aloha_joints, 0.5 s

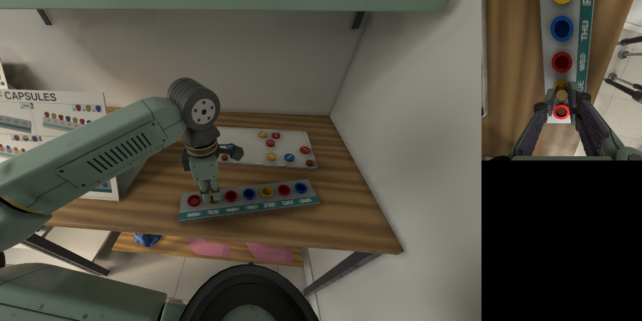R joints -94 104 62 134 60 100 30, 500 115 867, 0 0 -100, -97 -24 0, 22. Torso joints 515. Base. Head 6 45. Camera 237 9 1248, 71 8 -70, 11 -99 0
[-1.641, 1.812, 1.077, 2.334, 1.047, 1.737, 0.528, 0.18, 0.515, 0.000, 0.000, 0.000, 0.105, 0.777]

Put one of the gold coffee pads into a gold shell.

[-1.642, 1.794, 1.112, 2.359, 1.081, 1.717, 0.520, 0.00, 0.515, 0.000, 0.000, 0.000, 0.106, 0.776]
